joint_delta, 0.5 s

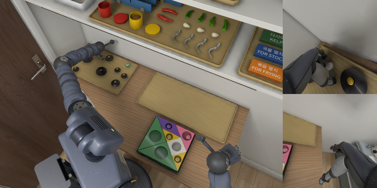R joints 85 65 -62 124 -110 90 -126, 492 -260 1077, 0 0 -100, 100 0 0, 96, tips 15 -12 123, 21 106 124, 4 106 125, -13 107 122, -28 104 102. L joints 78 86 -105 66 59 -56 89, 381 781 827, 0 0 -100, -1 -100 0, 19, tips 17 -23 107, 17 -71 108, 7 -43 74, -10 -40 66, -21 -39 59. Torso joints 665. Base. Camera 91 -295 2043, 26 44 -86, 84 -55 -3

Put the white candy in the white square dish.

Rt500500500 L500500500500499501502492t501495500i501506500m500500499r500500499l500500500
